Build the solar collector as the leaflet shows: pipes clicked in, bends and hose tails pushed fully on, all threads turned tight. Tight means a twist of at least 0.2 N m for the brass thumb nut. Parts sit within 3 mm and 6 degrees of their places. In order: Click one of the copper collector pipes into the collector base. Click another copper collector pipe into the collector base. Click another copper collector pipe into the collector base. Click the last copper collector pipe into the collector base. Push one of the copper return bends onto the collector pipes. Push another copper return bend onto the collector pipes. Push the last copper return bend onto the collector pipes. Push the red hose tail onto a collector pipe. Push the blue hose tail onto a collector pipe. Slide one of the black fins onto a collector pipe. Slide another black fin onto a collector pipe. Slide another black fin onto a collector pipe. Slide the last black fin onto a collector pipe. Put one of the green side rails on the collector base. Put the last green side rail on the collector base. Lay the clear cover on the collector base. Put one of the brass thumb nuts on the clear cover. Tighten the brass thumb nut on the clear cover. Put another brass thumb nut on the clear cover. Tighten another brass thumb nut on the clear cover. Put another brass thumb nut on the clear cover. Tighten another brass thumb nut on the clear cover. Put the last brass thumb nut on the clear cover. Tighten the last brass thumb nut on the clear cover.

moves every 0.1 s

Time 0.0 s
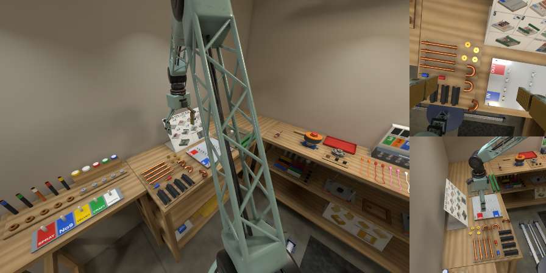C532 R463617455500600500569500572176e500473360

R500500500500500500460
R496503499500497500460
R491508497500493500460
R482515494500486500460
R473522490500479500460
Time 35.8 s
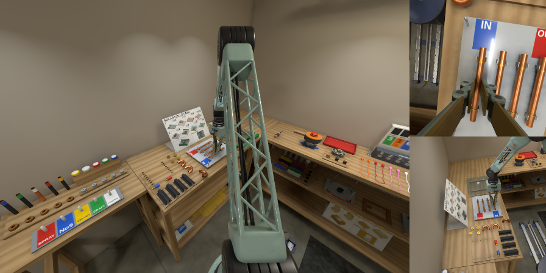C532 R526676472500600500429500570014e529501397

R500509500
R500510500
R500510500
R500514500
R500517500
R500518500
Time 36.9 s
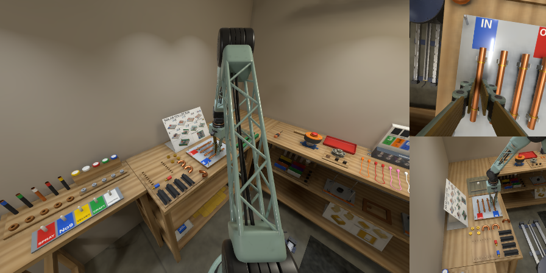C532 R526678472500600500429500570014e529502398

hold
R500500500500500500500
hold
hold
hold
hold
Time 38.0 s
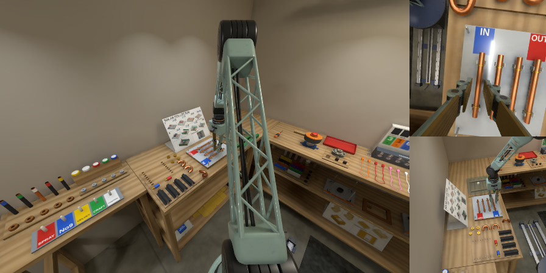C532 R524669469498600497431501573035e529497393

R480475460490507506540
R474486448488509507539
R471496441487510509500
R470499440487511510500
R471502442487510510500
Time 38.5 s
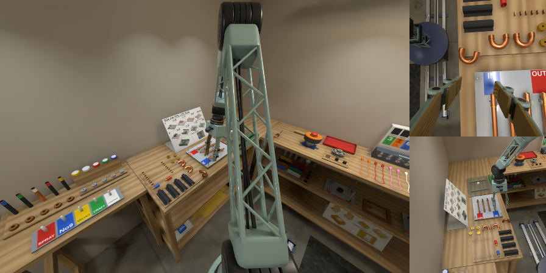C532 R511663441484597481444507583080e528489385

R473504446488509510500
R479508456490507509500
R484513467491506508500
R491516482
R497514493496502503500
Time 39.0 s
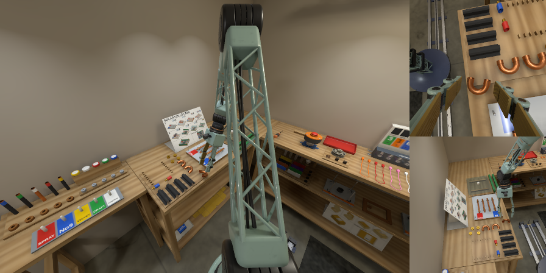C532 R503668423471591471452512587080e529490386

R500508498498501502500
R500504500
hold
hold
R500508501
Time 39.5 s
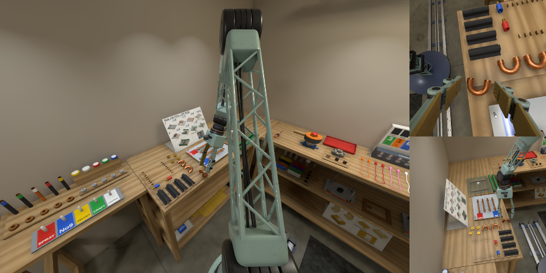C532 R503670423470591470452513587080e530492388

R499516501500499499500
R497522499
R495521496501500499500
R496516496
R497510497
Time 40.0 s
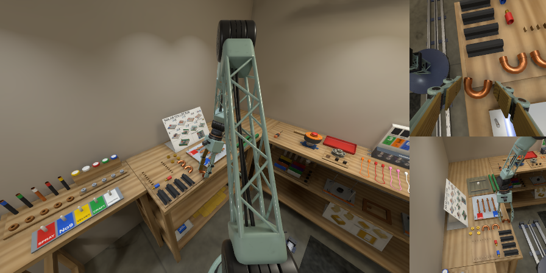C532 R501680422471591470452513587080e528497394

R498505499
hold
hold
R500499500500500500460
R500500500500500500460
R500501499500500500460
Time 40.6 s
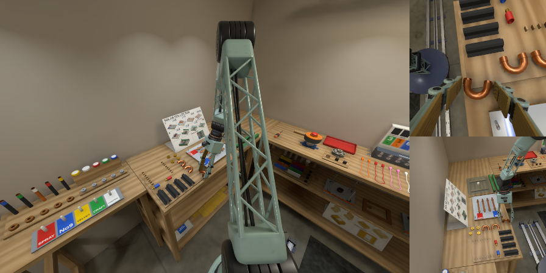C532 R501681422471591471452513587073e528498394

R500501499500500500460
R500501499500500500490
R500501500500500500490
R500501500500500500490
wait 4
R499492500
